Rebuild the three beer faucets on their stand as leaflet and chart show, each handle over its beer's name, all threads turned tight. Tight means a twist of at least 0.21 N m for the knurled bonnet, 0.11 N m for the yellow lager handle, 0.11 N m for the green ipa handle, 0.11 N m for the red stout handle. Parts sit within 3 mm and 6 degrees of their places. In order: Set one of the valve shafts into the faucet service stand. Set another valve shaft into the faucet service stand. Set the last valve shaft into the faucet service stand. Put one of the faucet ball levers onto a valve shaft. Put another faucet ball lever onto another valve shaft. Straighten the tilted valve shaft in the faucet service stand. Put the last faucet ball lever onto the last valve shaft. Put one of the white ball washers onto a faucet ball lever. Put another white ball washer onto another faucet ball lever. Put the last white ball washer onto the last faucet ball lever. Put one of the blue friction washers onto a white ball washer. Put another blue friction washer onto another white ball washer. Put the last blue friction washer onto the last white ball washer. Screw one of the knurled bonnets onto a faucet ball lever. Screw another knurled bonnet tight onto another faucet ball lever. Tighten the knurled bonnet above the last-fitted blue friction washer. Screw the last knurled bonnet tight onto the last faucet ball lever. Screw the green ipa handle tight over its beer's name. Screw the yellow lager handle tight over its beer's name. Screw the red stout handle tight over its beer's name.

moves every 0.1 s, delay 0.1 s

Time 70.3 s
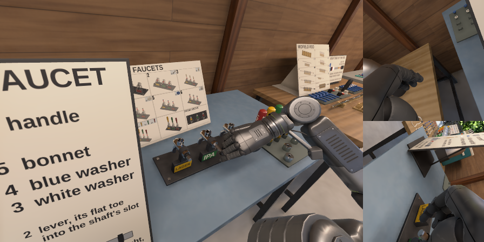C535 R544588331465590527418485444015t515526625i515567626m506544574r490540565l479539559e619580279 L404552228500600500570500429096t515512623i521394624m504394625r487393622l472396602e387548154 E455529

R513500507
R505500512
R497500514
R490499517
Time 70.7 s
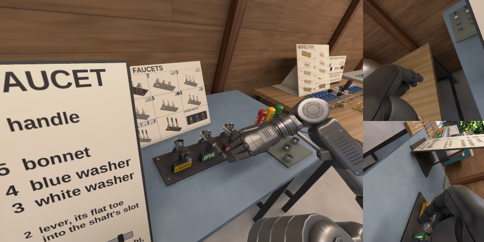C535 R549588332465590527418485444015t515526625i515567626m506544574r490540566l479539559e619580278 L403553228500600500570500429096t515512623i521394624m504394625r487393622l472396602e387548154 E455529

R487499520
R488499519
R491500515
R494499510
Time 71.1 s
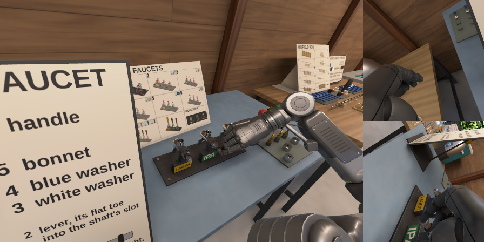C535 R545588339465590526418485444015t515526625i515567626m506544574r490540566l479539559e619577285 L403553228500600500570500429096t515512623i521394624m504394625r487393622l472396602e387548154 E455529

hold
R500499498
R502499495
R502500495
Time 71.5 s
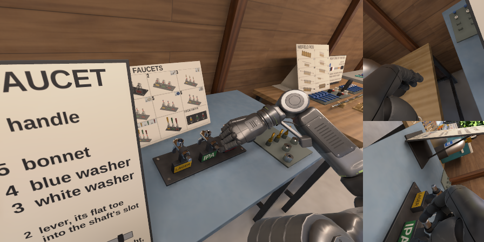C535 R544588342465590527418485444015t515526625i515567626m506544574r490540566l479539559e618576288 L403553228500600500570500429096t515512623i521394624m504394625r487393622l472396602e387548154 E455529

hold
hold
R499499500
hold
R500494498
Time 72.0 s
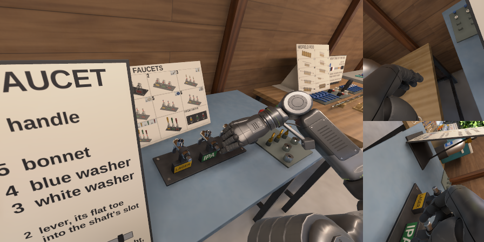C535 R545588340465590527418485444015t515526625i515567626m506544574r490540566l479539559e618577286 L403553228500600500570500429096t515512623i521394624m504394625r487393622l472396602e387548154 E455529

R503486494500501500500
R508478491499504500500t500506500i500494500e501503495
R515473491498510500500t501512497i501488497m500500499r500500499e502504490
R522475496497516500500t500502500i500497500m500500501r500500501e503502486
